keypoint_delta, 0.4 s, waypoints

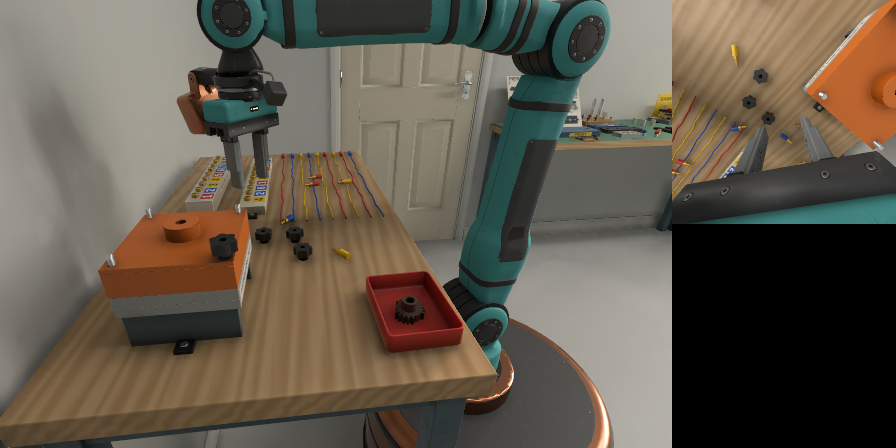R -141 193 563, 0 100 -1, -51 0 -86, 46. Camera 349, 0 45 89, 100 1 0

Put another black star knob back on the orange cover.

R499575553446500509551501496
